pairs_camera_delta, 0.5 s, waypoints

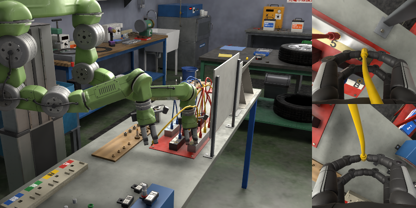R -21 150 1272, 16 92 36, 15 33 -93, 9, tips 18 -13 131, 18 12 131, -18 4 129, -18 -6 129. L 165 183 1527, 12 94 33, 2 33 -94, 9, tips 19 13 129, 18 -13 130, -18 -5 129, -18 5 128. Base. Camera 720, 1 -94 -34

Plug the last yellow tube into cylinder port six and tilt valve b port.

R: position x=+1 y=+0 z=+0 grip=-9 thumb thumb_x=+1 thumb_y=+19 thumb_z=-15 index index_x=+1 index_y=-30 index_z=-25 middle middle_x=+0 middle_y=-26 middle_z=-23 ring ring_x=+0 ring_y=+26 ring_z=-22 | L: position x=-4 y=+12 z=+5 rotation rx=+0.2 ry=-0.1 rz=+1.2 grip=-9 thumb thumb_x=+0 thumb_y=-18 thumb_z=-12 index index_x=+1 index_y=+28 index_z=-21 middle middle_x=+0 middle_y=+24 middle_z=-21 ring ring_x=+0 ring_y=-24 ring_z=-20 | base forward=+0 left=+0 turn_left=+0.0
